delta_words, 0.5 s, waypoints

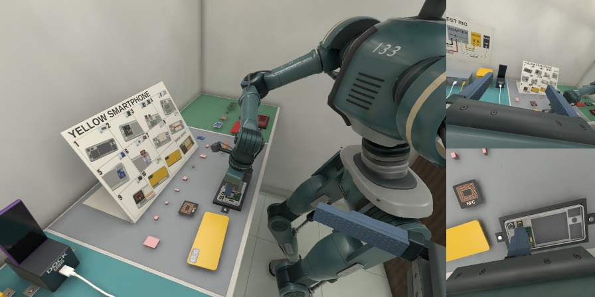R 46 514 492, -18 98 6, 31 0 95, 0. L 82 177 89, -84 7 54, 54 -5 84, 110. Base. Camera 546, 3 58 82, 100 -6 0

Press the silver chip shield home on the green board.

R right 2 down 15 away 3 tipaway 0 L down 1 B500500500
